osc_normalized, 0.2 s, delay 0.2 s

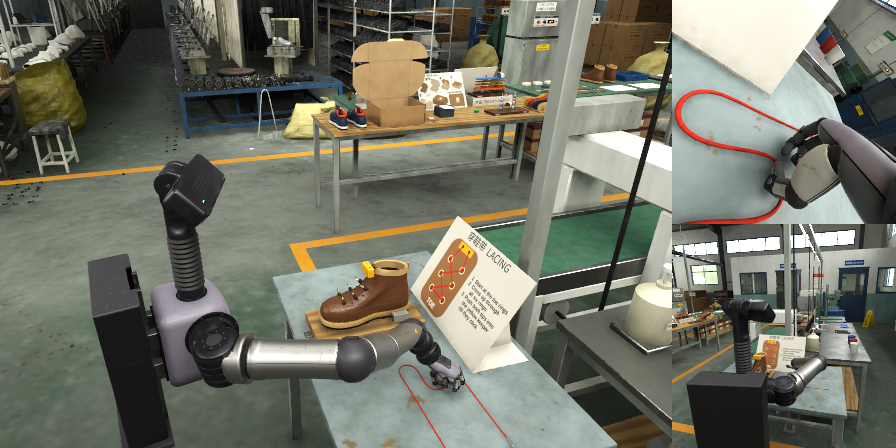R 619 -246 -4, 1 0 -100, 75 -66 1, 4, tips 15 27 89, 15 52 90, 5 36 62, -9 34 56. Base. Camera -75 -1008 968, 39 81 -44, 90 -44 -1

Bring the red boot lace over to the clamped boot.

[0.013, 0.029, 0.025, -0.002, -0.002, 0.176, 0.77, 0.000, 0.000, 0.000, 0.000, 0.000, 0.000, 0.000, 0.000, 0.000, 0.000, 0.000, 0.000, 0.000, 0.000, 0.000]
